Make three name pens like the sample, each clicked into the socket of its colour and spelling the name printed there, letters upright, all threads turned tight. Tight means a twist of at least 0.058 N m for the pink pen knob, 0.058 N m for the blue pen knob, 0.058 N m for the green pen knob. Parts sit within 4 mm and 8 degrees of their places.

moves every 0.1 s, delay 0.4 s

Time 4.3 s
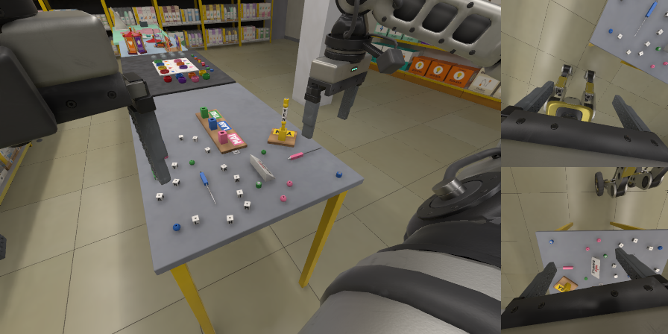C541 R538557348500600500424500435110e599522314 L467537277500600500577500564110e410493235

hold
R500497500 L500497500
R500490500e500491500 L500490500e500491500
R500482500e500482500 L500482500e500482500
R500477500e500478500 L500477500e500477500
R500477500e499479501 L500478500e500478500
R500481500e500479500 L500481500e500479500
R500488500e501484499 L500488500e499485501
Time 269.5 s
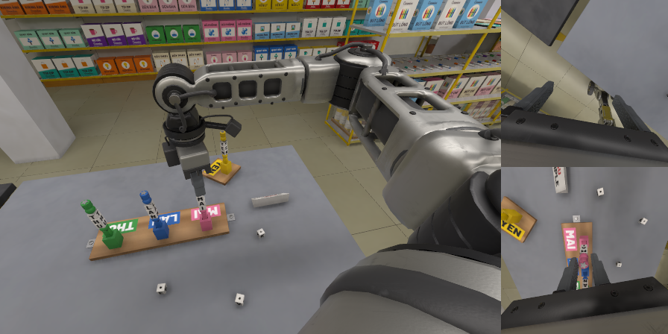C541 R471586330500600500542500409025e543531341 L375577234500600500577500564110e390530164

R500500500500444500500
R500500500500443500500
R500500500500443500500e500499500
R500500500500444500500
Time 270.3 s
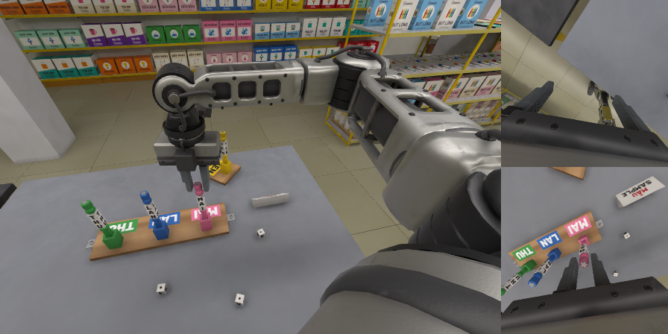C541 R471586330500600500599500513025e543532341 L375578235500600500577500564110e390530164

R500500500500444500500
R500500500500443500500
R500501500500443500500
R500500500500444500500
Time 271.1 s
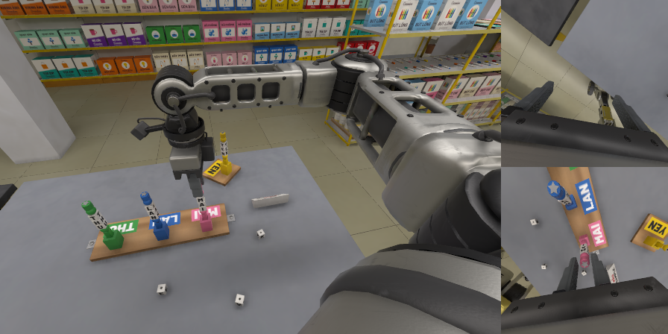C541 R471587330501600500477500597025e542533341 L375578234500600500577500564110e390530164

R500500500500444500500
R500500500500443500500
R500500500500443500500
R500500500500444500500
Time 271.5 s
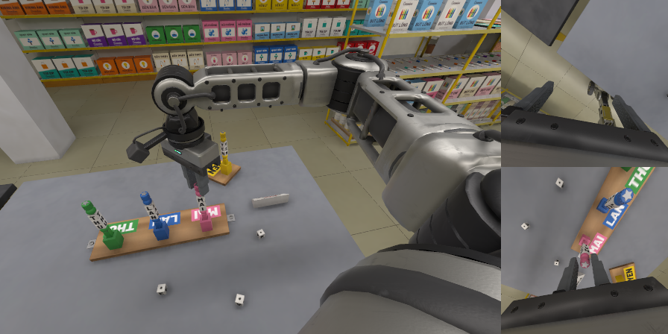C541 R471587330500600501412500548025e542533341 L375578234500600500577500564110e390529164

R500500500500444500500
R500500500500444500500
R500500500500443499500e499497500 Le500500501
R500500500500443499500
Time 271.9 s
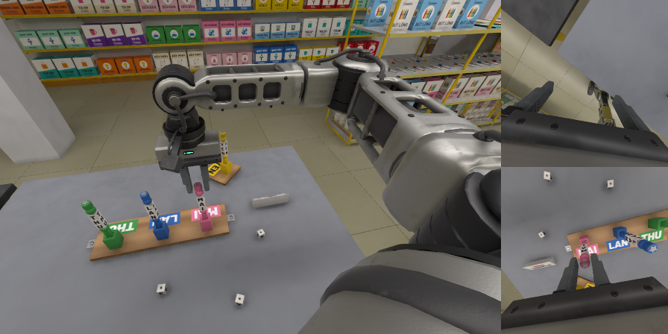C541 R471587330500600501405500468025e543533341 L375578234500600500577500564110e390529164

R500500500500447500500
R500500500500467501500
R500500500500488500500
hold
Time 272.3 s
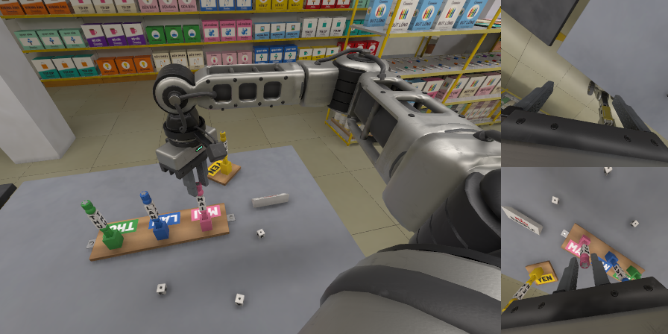C541 R471586330500600500460500408025e543533341 L375578234500600500577500564110e390529164

hold
R500500500500500500475
hold
hold
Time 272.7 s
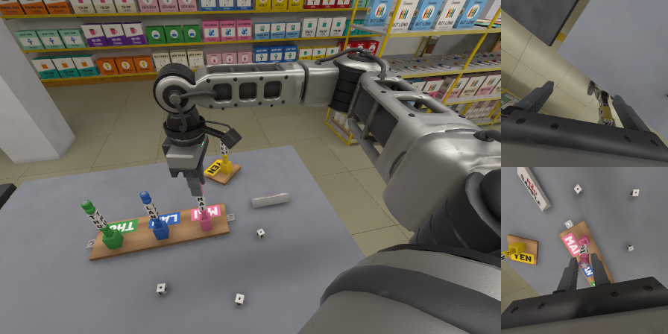C541 R471586330500600500499500400025e543533341 L375578234500600500577500564110e390529164

hold
R500500500500504500500
R500500500500523500500
R500500500500544500500
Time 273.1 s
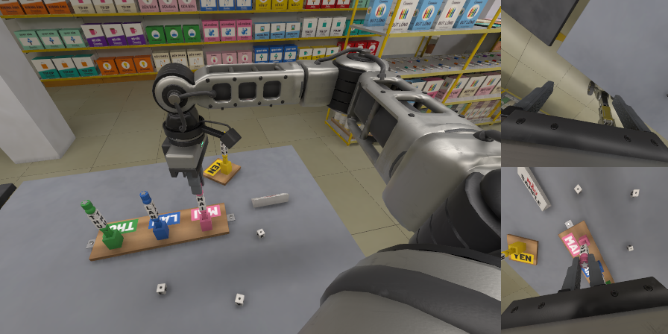C541 R471586330500600500500500400015e543533341 L375578234500600500577500564110e390529164

R500500500500554500500
R500500500500556500500e500497500 Le500501500
R500500500500557500500
R500500500500557500500
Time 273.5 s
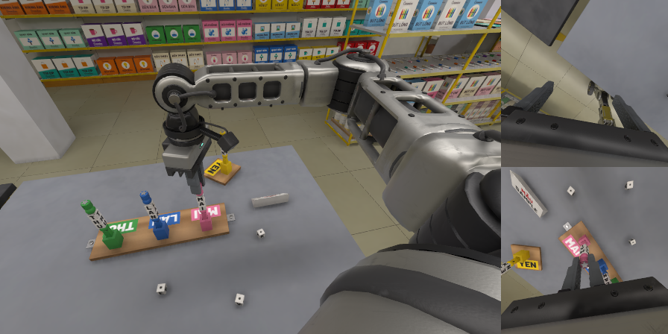C541 R471586330500600500486500401015e543533341 L375578234500600500577500564110e390529164

R500500500500557500500
R500500500500556499500
R501500500500556499500
R501500500500557500500e501498500
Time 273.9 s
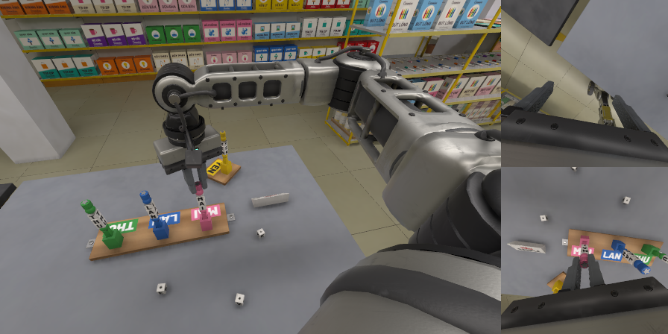C541 R471586330500600500413500452015e543532341 L375577234500600500577500564110e390529164

R501500500500557500500
R501500500500556499500
R501500500500556499500
R501499500500557500500e500497500 Le500500501
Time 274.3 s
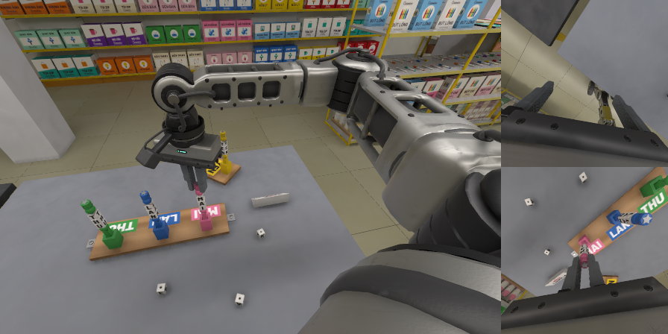C541 R471586330500600500405500532015e543533341 L375577234500600500577500564110e390529164

R501499500500557500500
R501499500499557500500
R501499499499556500500
R501499499500556500500
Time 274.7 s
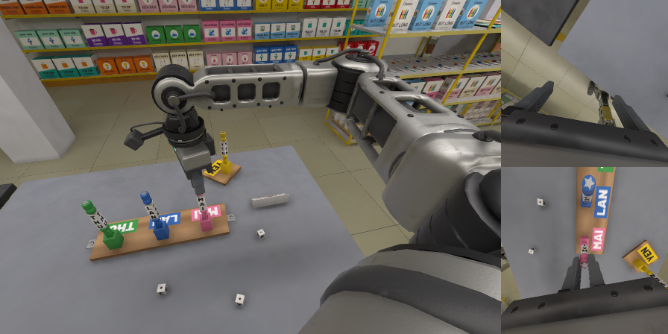C541 R471587330500600500450500587015e543533341 L375578234500600500577500564110e390529164

R501499499500557500500e500497500 Le500500501
R501499499499557500500
R501499499499556500500
R500499499500556500500
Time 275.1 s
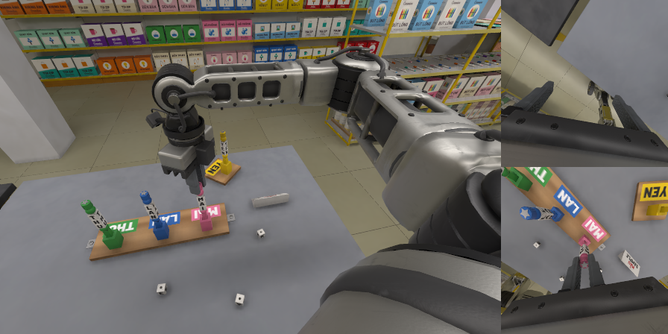C541 R471587330500600500541500591015e543532341 L375578234500600500577500564110e390529164

R500499499500557500500
R500499499500557500500e501497500
R500499499500556500500
R500499499500556500500
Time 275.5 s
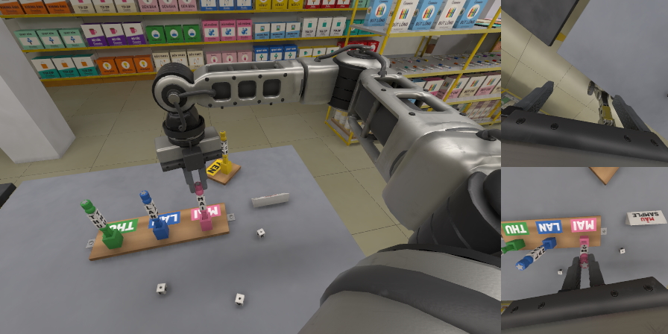C541 R471586330500600500595500531015e543532341 L375577234500600500577500564110e390529164

R500499499500557501500
R500499499500553501500
R500499499500533500500
R500499500500512500500
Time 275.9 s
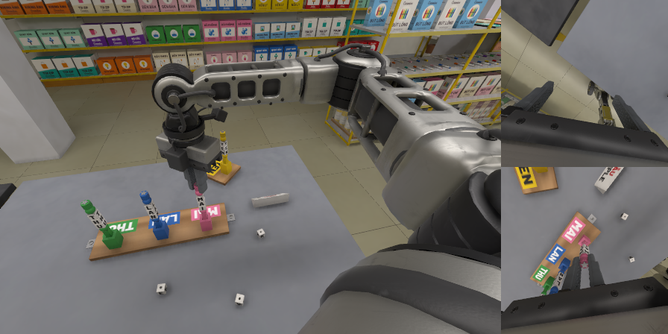C541 R471586330500600500587500450015e543531341 L375577234500600500577500564110e390529164

hold
hold
hold
hold
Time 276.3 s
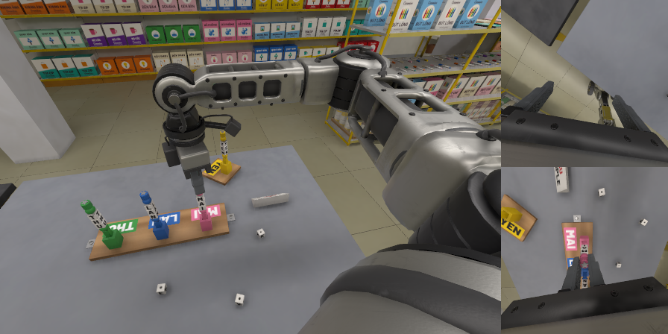C541 R471586330500600500543500410015e543532341 L375578234500600500577500564110e390529164

R500498499
hold
hold
R500498499500500500510
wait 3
R500501501500488500500e502497500
R500500500500466500500
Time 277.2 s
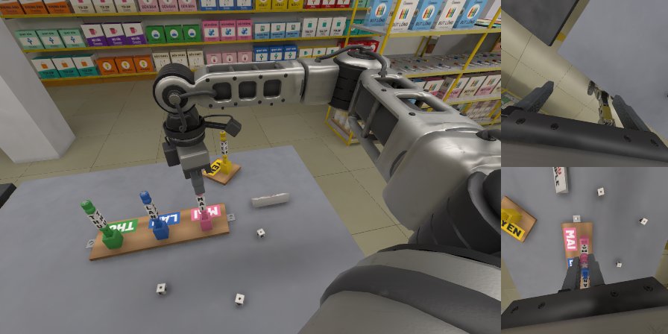C541 R471586330500600500543500410023e543532341 L375577234500600500577500564110e390529164

R500500500500450500500
R500500500500444500500
R500500500500443500500
R500500500500444500500
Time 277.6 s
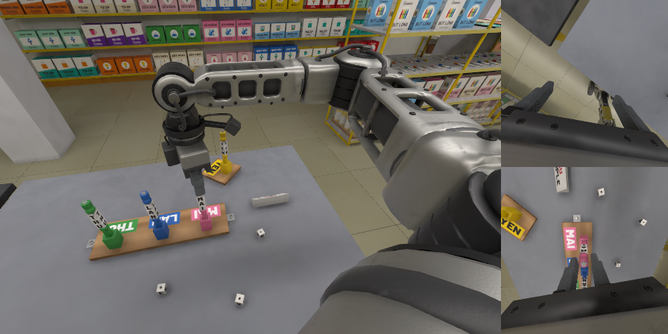C541 R471586330500600500549500413025e543531341 L375578234500600500577500564110e390529164

R500500500500444500500e500499500
R500500500500444500500
R500500500500443500500
R500500500500443500500
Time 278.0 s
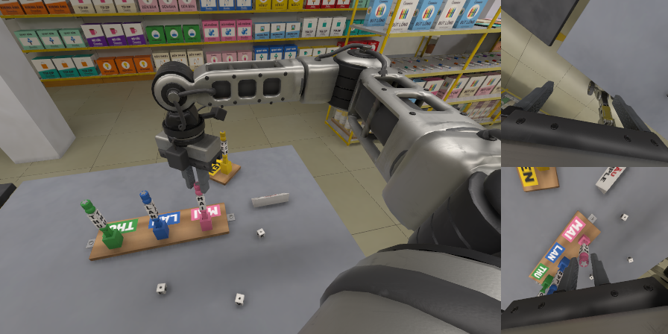C541 R471586330500600499596500472025e543532341 L375577234500600500577500564110e390529164

R500500500500444501500
R500500500500444500500e501498500
R501500501500444500500
R500500500500443500500
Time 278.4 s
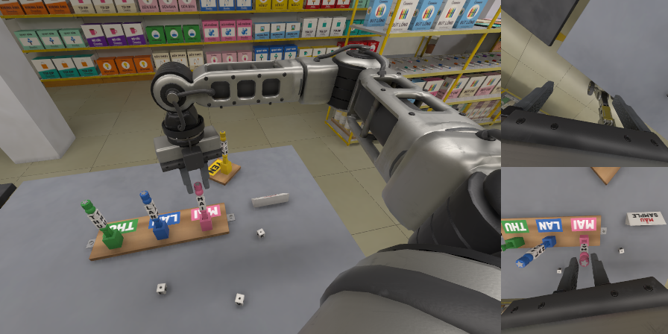C541 R471586330501600500585500552025e542532341 L375577234500600500577500564110e390529164

R500500500500443500500
R500500500500444500500
R500500500500444500500
R500500500500444500500e501499500
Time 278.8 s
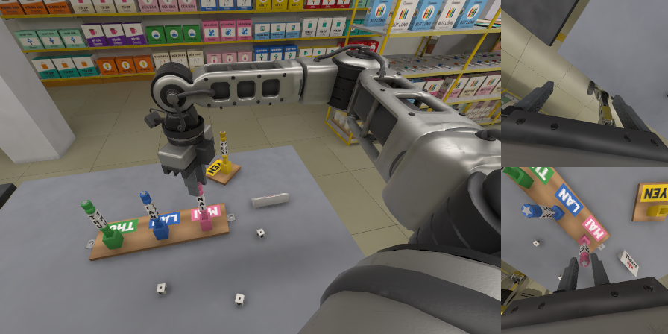C541 R471586330501600500519500598025e542532341 L375578234500600500577500564110e390529164

R500500500500444500500 Le500502499
R500500500500443500500
R500500500500443500500
R500500500500444500500e502499500
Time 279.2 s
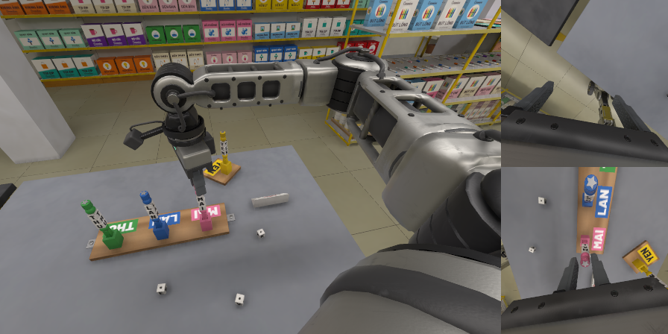C541 R471586330500600500440500580025e542533341 L375578234500600500577500564110e390529164

R500500500500444500500
R500500500500444500500
R500500500500444500500
R500500500500443500500
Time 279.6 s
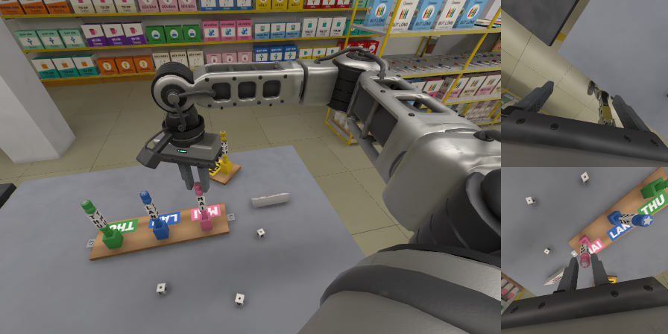C541 R471586330500600501400500509025e543533341 L375577234500600500577500564110e390529164

R500500500500443500500e501499500
R500500500500444500500
R500500500500456500500
R500501500500478500500
